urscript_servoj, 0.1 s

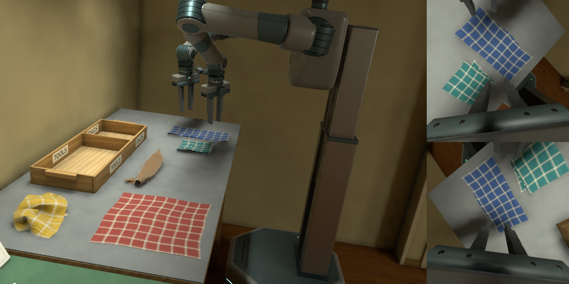R joints 85 25 -106 99 85 -78 -65, 567 -110 112, -7 -8 -99, 64 76 -11, 39. L joints 97 14 -125 123 77 -51 69, 416 11 111, -5 -12 -99, -65 -75 13, 39. Torso joints 803. Base. Camera 253 1677 604, 9 -94 -34, -99 -13 10
servoj([1.4880, 0.4336, -1.8527, 1.7218, 1.4915, -1.3675, -1.1303]) # right
rq_move(177) # right
servoj([1.6973, 0.2468, -2.1841, 2.1383, 1.3522, -0.8878, 1.2055]) # left
rq_move(177) # left
set_torso([0.803])
set_base([0.000, 0.000, 0.0000])

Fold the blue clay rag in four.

servoj([1.4777, 0.5560, -1.8356, 1.8528, 1.4513, -1.3074, -0.8935]) # right
servoj([1.7351, 0.1873, -2.2024, 2.0990, 1.3695, -0.9084, 1.0009]) # left
set_base([0.000, 0.000, 0.0001])
